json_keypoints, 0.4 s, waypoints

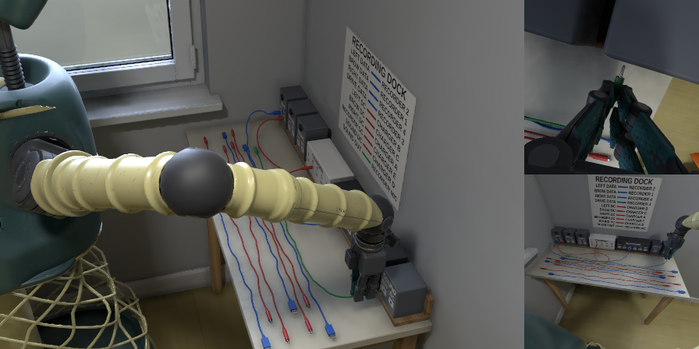R 690 -558 823, 0 0 -100, -13 -99 0, 8. Base. Camera 76 -1419 1904, 31 75 -59, 92 -38 0
{"arm": {"points": [690.2, -557.5, 943.2, 692.1, -544.1, 823.1, 688.3, -572.0, 823.3]}, "base": [0.0, 0.0, 0.000]}

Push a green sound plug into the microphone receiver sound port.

{"arm": {"points": [699.3, -558.6, 942.2, 700.3, -548.0, 822.3, 697.6, -567.8, 822.2]}, "base": [0.1, 0.0, 0.000]}
